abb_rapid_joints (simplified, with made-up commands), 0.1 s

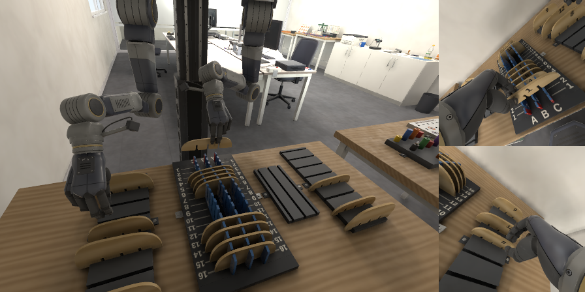R joints 19 14 10 93 15 -71 -26, 502 -352 101, 4 1 -100, 100 -5 4, 14, tips 15 32 124, 24 61 125, 7 61 125, -10 41 66, -21 39 60. L joints -22 -5 -39 115 -37 -88 52, 313 -16 122, 6 0 -100, -100 3 -6, 1, tips 15 -38 124, 24 -54 125, 6 -54 126, -10 -43 55, -22 -42 51. Torso joints 688. Base. Camera 877 -217 517, -76 30 -58, 33 94 6
T_ROB_R: MoveAbsJ [18.6,14.2,10.1,93.1,15.0,-71.5,-26.2], v10, fine, tool0;
T_ROB_R: g_MoveTo 13.7;
T_ROB_R: Set_thumb [15.0,32.5,123.9];
T_ROB_R: Set_index [23.7,61.4,125.2];
T_ROB_R: Set_middle [6.8,61.0,125.2];
T_ROB_R: Set_ring [-9.8,40.5,66.3];
T_ROB_R: Set_little [-21.4,39.2,59.7];
T_ROB_L: MoveAbsJ [-21.8,-4.8,-39.1,115.2,-36.8,-87.5,51.7], v10, fine, tool0;
T_ROB_L: g_MoveTo 0.8;
T_ROB_L: Set_thumb [15.1,-38.3,123.8];
T_ROB_L: Set_index [23.8,-54.2,125.4];
T_ROB_L: Set_middle [6.3,-54.0,125.7];
T_ROB_L: Set_ring [-10.2,-42.6,55.5];
T_ROB_L: Set_little [-22.1,-42.3,50.8];
Set_torso [687.5];
Set_base [0.0,0.0,0.0];

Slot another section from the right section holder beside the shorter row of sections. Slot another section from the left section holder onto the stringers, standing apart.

T_ROB_R: MoveAbsJ [19.1,14.6,10.4,92.4,15.4,-71.1,-27.2], v50, fine, tool0;
T_ROB_R: g_MoveTo 13.9;
T_ROB_R: Set_thumb [15.0,32.3,123.9];
T_ROB_R: Set_index [24.1,61.1,125.2];
T_ROB_R: Set_middle [6.8,60.9,125.2];
T_ROB_R: Set_ring [-10.0,40.7,65.8];
T_ROB_R: Set_little [-21.0,39.3,59.5];
T_ROB_L: MoveAbsJ [-22.1,-6.5,-39.1,111.7,-37.9,-83.5,54.7], v200, fine, tool0;
T_ROB_L: g_MoveTo 0.0;
T_ROB_L: Set_thumb [16.2,-54.3,117.8];
T_ROB_L: Set_index [21.5,-44.6,121.6];
T_ROB_L: Set_middle [5.6,-45.8,122.0];
T_ROB_L: Set_ring [-10.6,-42.1,55.8];
T_ROB_L: Set_little [-21.5,-41.8,51.3];
